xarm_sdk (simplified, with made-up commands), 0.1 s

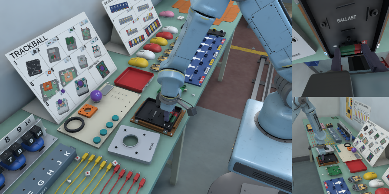R 432 145 39, 2 0 -100, 1 -100 0, 48. Camera 218 754 680, 34 -68 -65, -90 -44 0
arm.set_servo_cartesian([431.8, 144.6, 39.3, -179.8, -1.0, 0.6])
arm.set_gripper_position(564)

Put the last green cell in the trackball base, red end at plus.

arm.set_servo_cartesian([430.8, 145.2, 36.4, -180.0, -0.7, 0.6])
arm.set_gripper_position(473)
